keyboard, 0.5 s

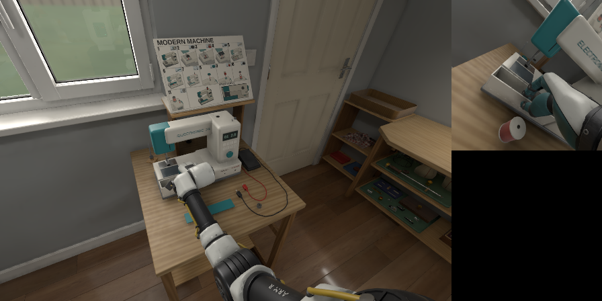R -147 628 595, -12 97 21, -48 -25 84, 0, tips 15 40 124, 24 52 126, 9 52 125, -10 43 56, -22 42 51. Base. Head -33 34. Camera 1415, 2 61 79, 100 -4 0

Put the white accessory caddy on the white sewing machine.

> f1 s1 thumb 2 0 0 middle -1 -2 -1
